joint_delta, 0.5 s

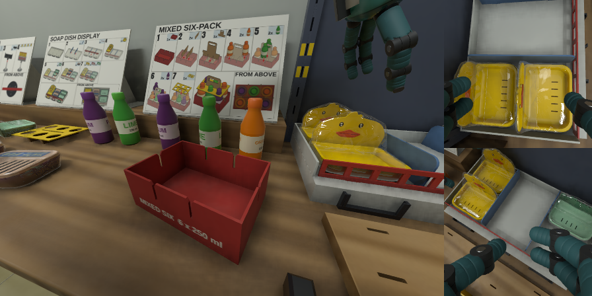R joints 8 96 44 113 -70 83 -92, 434 -369 291, 46 32 -83, 57 -82 0, 23, tips 0 -20 145, 12 19 146, -12 20 146. L joints 109 27 -63 79 -94 73 -106, 534 -146 176, 16 -43 -89, -98 -1 -17, 92, tips 0 55 145, 12 -54 147, -12 -54 147. Torso joints 429. Base. Head 16 26. Camera 191 26 174, 86 25 -44, 28 -96 0

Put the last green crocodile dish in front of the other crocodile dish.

R500498502500499502500501t500499500i500501500m500500500 L501499500500500500501500t500500500i500499500m500499500 B508578499
